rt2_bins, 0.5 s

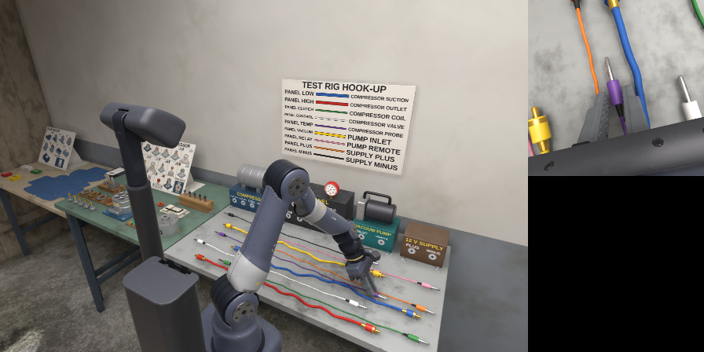R 417 -302 843, -2 -50 -87, -100 4 0, 18. Base. Camera -466 -441 1643, 77 49 -41, 52 -85 -3

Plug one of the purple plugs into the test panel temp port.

0 128 126 124 128 128 128 213 128 128 128
